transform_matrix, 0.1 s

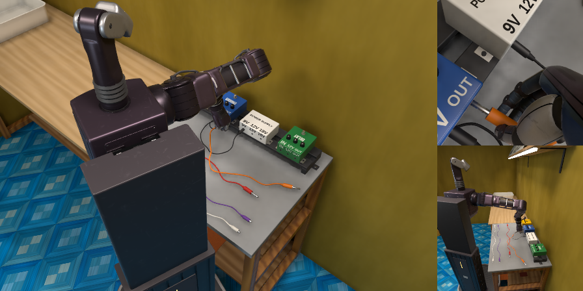R 341 -441 66, 46 0 -89, -85 -29 -44, 9, tips 12 30 104, 20 51 105, 4 52 104, -8 36 47, -18 35 43. Base. Camera -618 124 1136, 59 -34 -73, -50 -87 0
matrix: 0.261 -0.848 0.462 0.341 -0.956 -0.294 -0.001 -0.441 0.137 -0.441 -0.887 0.066; gripper: 0.009; thumb: 0.012 0.030 0.104; index: 0.020 0.051 0.105; middle: 0.004 0.052 0.104; ring: -0.008 0.036 0.047; little: -0.018 0.035 0.043
base: 0.000 0.000 0.000

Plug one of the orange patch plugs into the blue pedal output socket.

matrix: 0.260 -0.847 0.463 0.345 -0.956 -0.294 -0.001 -0.449 0.137 -0.442 -0.886 0.067; gripper: 0.000; thumb: 0.018 0.068 0.081; index: 0.016 0.029 0.094; middle: 0.004 0.033 0.094; ring: -0.009 0.035 0.047
